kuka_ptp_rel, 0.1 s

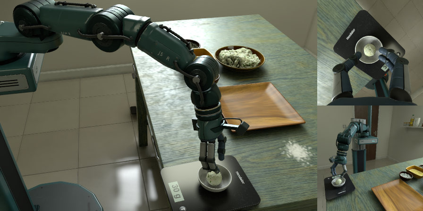R joints 15 23 77 37 -10 49 100, 593 -387 97, 16 -29 -95, -69 -72 10, 36, tips 0 -26 122, 10 25 123, -10 25 123. Torso joints 793. Camera 358 -861 648, 15 79 -60, 98 -19 0

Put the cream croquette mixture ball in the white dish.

PTP_REL {A1 -0.90, A2 1.04, A3 -3.10, A4 1.44, A5 0.25, A6 1.61, A7 -0.49}
